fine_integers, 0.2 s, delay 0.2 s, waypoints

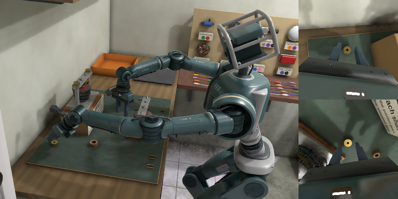R 561 12 58, 0 -1 -100, 92 -39 0, 42. L 758 325 62, 65 -14 -75, -22 -98 -1, 42. Base. Camera 134 1255 825, 20 -86 -46, -96 -27 8
56131,1233,5794,26120,17348,-4,4180,75806,32473,6177,28505,-3197,10896,4155,0,0,0

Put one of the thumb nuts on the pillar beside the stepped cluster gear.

56126,1293,5268,26163,17263,54,3681,75796,32417,6134,28515,-3203,10897,4155,-6,25,-4
